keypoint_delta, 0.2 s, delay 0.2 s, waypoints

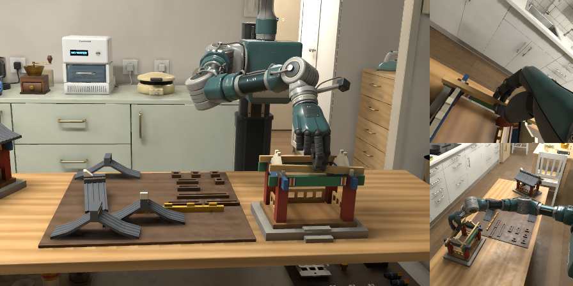R 243 312 1036, 7 100 -4, 7 -4 -100, 5, tips 15 36 124, 24 55 126, 7 57 125, -10 43 56, -22 41 51. Base. Camera 480, 1 25 97, 100 -3 0

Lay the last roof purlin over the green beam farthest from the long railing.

R494489500510498497509499507t502515495i498491497m499494498r500499500l501499501 B500499500
